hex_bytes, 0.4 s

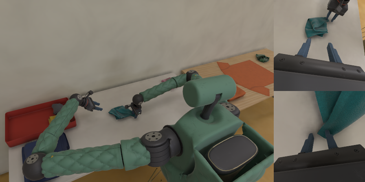R 79 1168 1053, -6 99 11, -48 -12 87, 35. L -201 1008 975, 67 64 37, 49 0 -87, 50. Base. Camera 1990, 6 65 76, 100 -9 0

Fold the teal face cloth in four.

80382A86C8087F97FCC4E8008008008008008008C9800800800
